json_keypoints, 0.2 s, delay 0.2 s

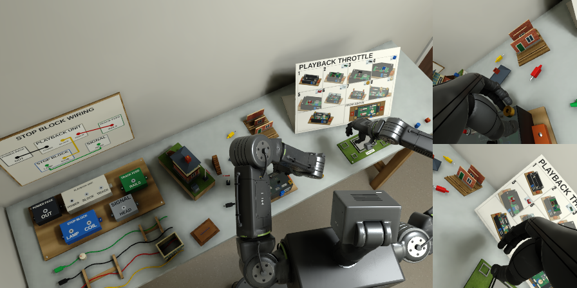R 500 -258 1002, 0 0 -100, 94 34 0, 24, tips 12 21 104, 20 58 106, 5 58 105, -8 34 56, -18 33 50. L 445 10 928, 0 0 -100, -77 -63 1, 23, tips 12 -21 105, 20 -57 105, 5 -57 105, -8 -33 55, -18 -33 50. Base. Camera -136 378 2256, 48 -10 -87, -17 -99 2
{"right": {"points": [499.5, -257.6, 1122.0, 478.7, -265.0, 1002.0, 520.5, -250.0, 1002.0], "thumb": [12.4, 20.9, 103.9], "index": [19.7, 57.9, 105.5], "middle": [5.3, 57.8, 105.1], "ring": [-8.1, 33.9, 55.8], "little": [-17.7, 33.3, 49.6]}, "left": {"points": [445.2, 10.1, 1047.9, 428.0, -4.2, 928.1, 461.5, 23.2, 927.8], "thumb": [12.0, -21.2, 104.6], "index": [19.9, -57.1, 105.1], "middle": [5.1, -57.2, 104.8], "ring": [-8.2, -33.3, 55.4], "little": [-18.1, -32.5, 50.3]}, "base": [0.0, 0.0, 0.000]}

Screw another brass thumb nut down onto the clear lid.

{"right": {"points": [499.4, -257.4, 1121.9, 478.4, -264.8, 1001.9, 520.4, -249.8, 1001.9], "thumb": [12.2, 21.0, 104.0], "middle": [5.3, 57.3, 105.3], "ring": [-8.1, 33.9, 55.2], "little": [-17.5, 33.3, 49.7]}, "left": {"points": [445.1, 10.5, 1046.2, 437.1, 2.6, 926.3, 452.2, 17.7, 926.2], "thumb": [12.6, -29.1, 103.9], "index": [20.1, -56.0, 105.3], "middle": [5.1, -50.3, 104.9], "ring": [-8.2, -33.5, 55.2], "little": [-17.9, -32.5, 50.4]}}
